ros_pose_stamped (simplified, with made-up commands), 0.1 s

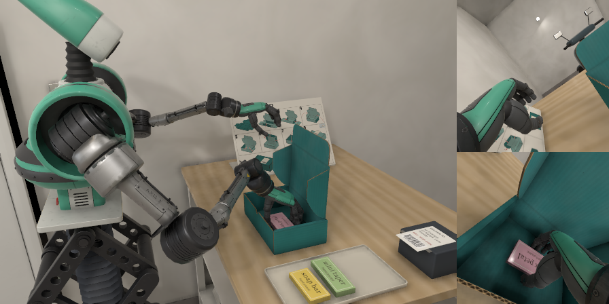R 522 -43 18, 0 0 -100, 100 1 0, 65, tips 15 7 124, 21 86 125, 4 87 125, -13 87 121, -26 85 110. L 596 205 240, 56 -7 -83, -82 7 -56, 40, tips 15 -19 124, 21 -74 125, 4 -74 126, -12 -75 121, -27 -76 109. Base. Camera 117 -972 624, 24 91 -35, 96 -28 -5
right_pose: {position: {x: 0.5219, y: -0.0432, z: 0.0180}, orientation: {x: -0.705, y: -0.709, z: 0.001, w: 0.000}}
right_gripper: {position: 0.0648}
right_thumb: {thumb_x: 0.0146, thumb_y: 0.0068, thumb_z: 0.1244}
right_index: {index_x: 0.0208, index_y: 0.0863, index_z: 0.1255}
right_middle: {middle_x: 0.0038, middle_y: 0.0870, middle_z: 0.1249}
right_ring: {ring_x: -0.0127, ring_y: 0.0870, ring_z: 0.1213}
right_little: {little_x: -0.0264, little_y: 0.0847, little_z: 0.1104}
left_pose: {position: {x: 0.5960, y: 0.2045, z: 0.2396}, orientation: {x: -0.645, y: 0.705, z: -0.225, w: 0.189}}
left_gripper: {position: 0.0399}
left_thumb: {thumb_x: 0.0150, thumb_y: -0.0193, thumb_z: 0.1242}
left_index: {index_x: 0.0210, index_y: -0.0740, index_z: 0.1254}
left_middle: {middle_x: 0.0039, middle_y: -0.0744, middle_z: 0.1255}
left_ring: {ring_x: -0.0122, ring_y: -0.0746, ring_z: 0.1214}
left_little: {little_x: -0.0272, little_y: -0.0765, little_z: 0.1091}
base: {forward: 0.0000, left: 0.0000, turn_left: 0.000}

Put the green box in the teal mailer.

right_pose: {position: {x: 0.5150, y: -0.0441, z: 0.0554}, orientation: {x: -0.705, y: -0.709, z: 0.001, w: 0.000}}
right_gripper: {position: 0.0646}
right_thumb: {thumb_x: 0.0148, thumb_y: 0.0065, thumb_z: 0.1244}
right_index: {index_x: 0.0207, index_y: 0.0861, index_z: 0.1255}
right_middle: {middle_x: 0.0037, middle_y: 0.0867, middle_z: 0.1249}
right_ring: {ring_x: -0.0127, ring_y: 0.0872, ring_z: 0.1213}
right_little: {little_x: -0.0267, little_y: 0.0872, little_z: 0.1093}
left_pose: {position: {x: 0.5960, y: 0.2044, z: 0.2396}, orientation: {x: -0.645, y: 0.705, z: -0.225, w: 0.189}}
left_gripper: {position: 0.0398}
left_thumb: {thumb_x: 0.0151, thumb_y: -0.0197, thumb_z: 0.1242}
left_index: {index_x: 0.0210, index_y: -0.0741, index_z: 0.1254}
left_little: {little_x: -0.0273, little_y: -0.0766, little_z: 0.1091}
base: {forward: 0.0002, left: 0.0000, turn_left: 0.000}
